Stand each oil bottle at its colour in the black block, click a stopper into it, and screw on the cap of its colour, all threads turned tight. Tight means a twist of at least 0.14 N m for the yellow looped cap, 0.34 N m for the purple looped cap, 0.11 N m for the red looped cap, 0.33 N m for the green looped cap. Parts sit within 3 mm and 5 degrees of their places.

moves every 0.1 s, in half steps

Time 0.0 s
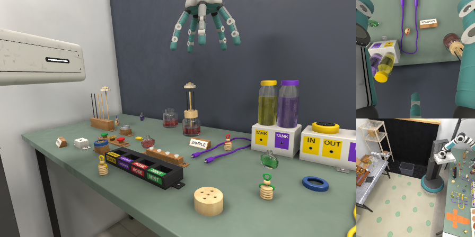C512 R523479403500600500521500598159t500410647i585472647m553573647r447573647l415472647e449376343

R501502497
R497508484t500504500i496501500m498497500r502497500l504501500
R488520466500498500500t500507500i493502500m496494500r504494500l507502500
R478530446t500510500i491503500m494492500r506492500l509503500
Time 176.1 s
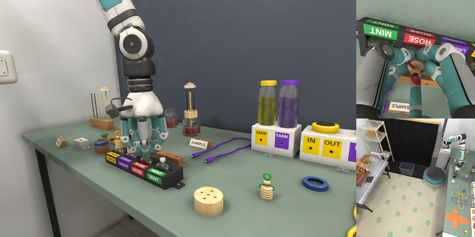C512 R479545373500600500487500599018t500484645i516495645m510513645r490514645l484496645e431395373

hold
R501504497500526500500
R501504497500554500500
R501504497500578500500i488505493m491489493l513504493
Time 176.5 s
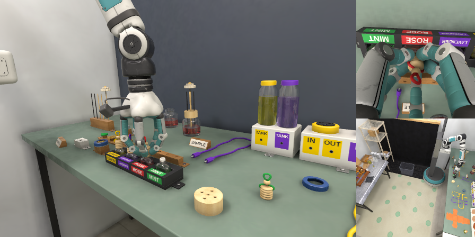C512 R479545373500600500512500599018t500484645i516494645m511513645r491514645l484497645e431395373

R501504497500594500500
R501504497500604500500
R503504496500606500500i488507493m490490493r504490495l513502493
R503504496500606500500
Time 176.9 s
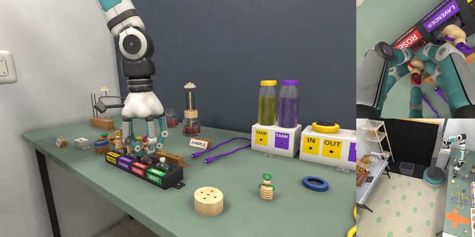C512 R479545373500600500577500564018t500484645i516495645m511513646r491514645l484496645e431395373

R503504496500604500500
R501504497500604500500
R501504497500606500500
R503504496500606500500
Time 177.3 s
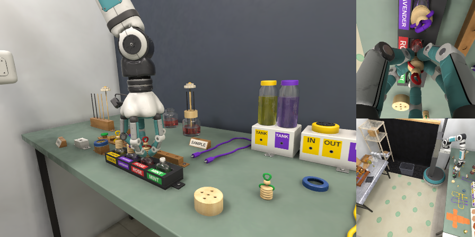C512 R479545373500600500600500493018t500484645i516495645m510513646r490514646l484496645e431395373

R503504496500604500500
R503504496500604500500
R501506497500606500500
R500504496500606500500
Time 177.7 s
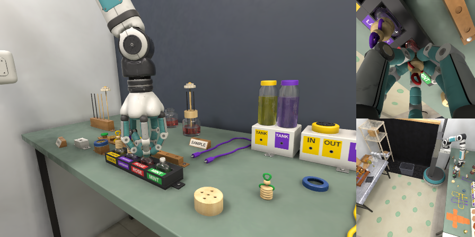C512 R479545373500600500567500425018t500484645i516495645m510513646r490514646l484496645e431395373

R500504496500604500500
R503506496500604500500
R501504497500606500500
R501504497500606500500
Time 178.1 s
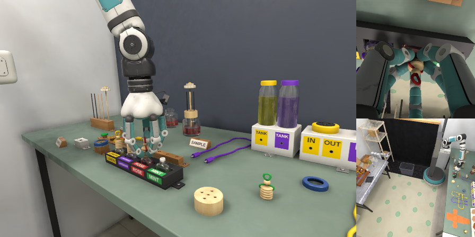C512 R479545373500600500496500400018t500484645i516496645m510514646r489514646l484495645e431395373

R501506497500604500500
R501504497499604498500
R501504497499604498500
R501504497502604499500r506491495l514504492
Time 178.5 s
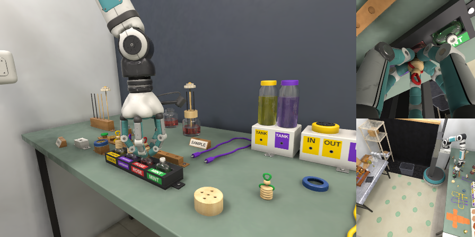C512 R479545373500600499434500425018t500484645i516496645m510514646r489514646l484495645e431395373

R503504496502602499500
R503504496500588500500
R501504497500568500500
R501504497500538500500
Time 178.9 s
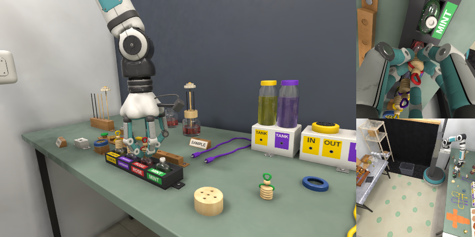C512 R479546373500600500402500482018t500484645i516496645m510514646r489514646l484496645e431395373

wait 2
Rt500506497i491504495m493492495r505493496l511503494
Rt500502499i497501498m498497498r502498499l504501498
Rt500499500i501500500m500501500r499500500l499500500
Rr499500500
Rt500499500m500501500r499500500l499500500
Rt500499500i501500500r499501500
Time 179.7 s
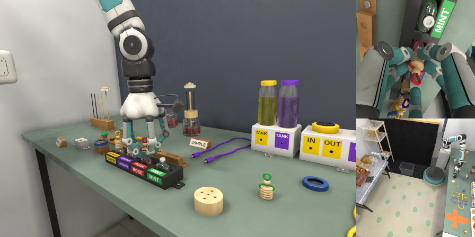C512 R480546373500600500401500484022t500482645i517495645m511515646r488515646l482495645e431395373

Rt500497500i503499500m502502500r498502500l497499500
Ri503499500r498503500
Rr499502500
Rt500498500i502499500m502502500r499502500l498499500
